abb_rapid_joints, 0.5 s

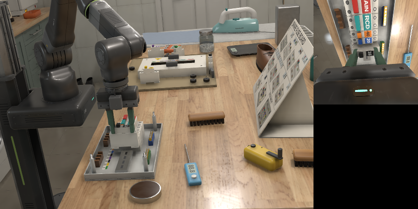R joints 49 50 65 0 65 -139, 410 -495 955, 0 0 -100, 100 0 0, 44. Torso joints 481. Base. Camera 652 -1546 1460, -12 92 -38, 99 9 -10
MoveAbsJ [48.6,49.6,65.5,0.2,64.6,-138.8], vmax, fine, tool0;
g_MoveTo 44.0;
Set_torso [480.6];
Set_base [0.0,0.0,0.0];

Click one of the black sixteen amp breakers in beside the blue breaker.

MoveAbsJ [48.6,50.4,66.2,0.2,63.1,-138.8], vmax, fine, tool0;
g_MoveTo 34.0;
Set_base [0.0,0.1,0.0];
